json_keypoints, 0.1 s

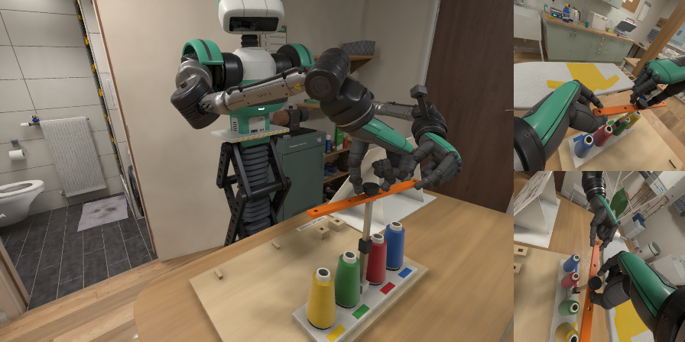R 620 -148 270, -1 0 -100, 44 90 0, 22, tips 15 21 124, 15 73 125, 6 44 74, -10 40 66, -21 39 59. L 639 -31 253, -16 -80 -58, -98 20 0, 4, tips 15 -34 124, 16 -61 126, 7 -45 63, -10 -43 56, -22 -42 51. Base. Camera 842 -545 464, -78 51 -36, 56 83 -5
{"right": {"points": [621.1, -148.9, 390.5, 611.0, -167.1, 270.5, 629.6, -129.6, 270.5], "thumb": [15.2, 21.2, 124.2], "index": [15.1, 72.6, 125.2], "middle": [6.1, 43.6, 74.1], "ring": [-9.8, 40.0, 65.7], "little": [-21.4, 39.3, 59.5]}, "left": {"points": [657.8, 65.5, 321.9, 626.7, -28.3, 252.7, 650.6, -33.1, 252.8], "thumb": [15.3, -33.7, 124.1], "index": [15.6, -61.0, 125.6], "middle": [6.6, -45.1, 62.7], "ring": [-10.2, -42.7, 55.5], "little": [-22.0, -42.1, 51.0]}, "base": [0.0, 0.0, 0.000]}

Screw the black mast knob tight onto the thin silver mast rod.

{"right": {"points": [617.9, -149.8, 390.0, 609.1, -165.1, 270.0, 625.1, -133.5, 270.1], "thumb": [15.1, 25.9, 124.2], "index": [15.1, 68.9, 125.2], "middle": [6.0, 43.7, 74.4], "ring": [-9.8, 39.9, 65.7], "little": [-20.8, 39.3, 58.9]}, "left": {"points": [657.8, 65.5, 321.9, 628.8, -28.7, 252.7, 648.4, -32.7, 252.8], "thumb": [16.2, -50.6, 118.1], "index": [18.3, -44.4, 119.8], "middle": [6.6, -45.2, 62.7], "ring": [-10.3, -42.9, 55.2], "little": [-21.6, -42.0, 51.0]}, "base": [0.2, -0.1, 0.000]}
